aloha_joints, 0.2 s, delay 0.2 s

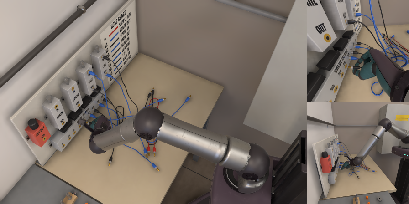R joints -2 71 -5 70 100 -45 9, 725 -160 65, 66 -21 -72, -30 -95 0, 3, tips 17 33 124, 16 58 125, 6 45 64, -10 43 57, -21 41 52. Torso joints 789. Base. Camera 245 507 1280, 16 -57 -80, -96 -27 0
[-0.043, 1.243, -0.088, 1.228, 1.746, -0.788, 0.154, 0.04, 0.017, 0.033, 0.124, 0.016, 0.058, 0.125, 0.006, 0.045, 0.064, -0.010, 0.043, 0.057, -0.021, 0.041, 0.052, 0.789, 0.000, 0.000, 0.000]

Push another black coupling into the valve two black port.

[-0.039, 1.294, -0.053, 1.113, 1.840, -0.906, 0.118, 0.00, 0.018, 0.040, 0.123, 0.017, 0.052, 0.123, 0.006, 0.045, 0.064, -0.010, 0.043, 0.057, -0.021, 0.041, 0.052, 0.789, 0.000, 0.000, 0.000]
